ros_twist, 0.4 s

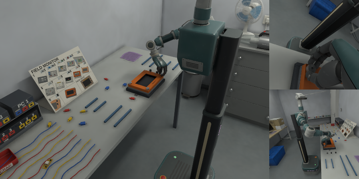R 360 -273 870, 0 0 -100, -95 30 0, 13, tips 17 33 124, 23 61 125, 6 61 125, -10 40 58, -21 41 52. Base. Camera -233 1048 1715, 44 -70 -57, -85 -52 -2

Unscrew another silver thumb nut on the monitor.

twist: {linear: {x: 0.001, y: 0.002, z: 0.001}, angular: {x: 0.01, y: -0.01, z: 1.79}}
gripper: {position: 0.012}
thumb: {thumb_x: 0.000, thumb_y: -0.042, thumb_z: 0.016}
index: {index_x: 0.004, index_y: 0.018, index_z: 0.006}
middle: {middle_x: 0.000, middle_y: 0.019, middle_z: 0.006}
ring: {ring_x: 0.000, ring_y: -0.002, ring_z: 0.000}
little: {little_x: -0.001, little_y: 0.001, little_z: 0.003}
cmd_vel: {linear: {x: 0.000, y: 0.000}, angular: {z: 0.000}}
